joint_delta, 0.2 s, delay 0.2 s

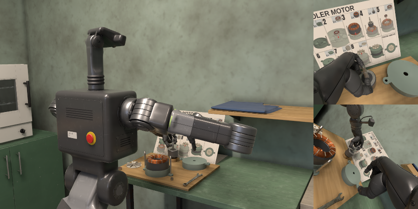R joints 57 67 -69 130 34 -41 30, 452 -176 177, 43 5 -90, 66 67 35, 28, tips 15 17 124, 15 76 125, 7 43 74, -10 41 66, -21 39 60. L joints 48 19 -48 84 32 -58 57, 600 22 102, 8 -47 -88, -100 -4 -7, 18, tips 17 -24 106, 17 -70 108, 6 -44 75, -10 -40 66, -22 -39 60. Torso joints 322. Base. Camera -832 -853 595, 82 56 -15, 56 -83 -2

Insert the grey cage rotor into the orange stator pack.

Rt500500500i500500500m500500499r500500500l500500499 L500500500500500500500492t500495500i501507500m500500499r499500500l501501500 B500500500
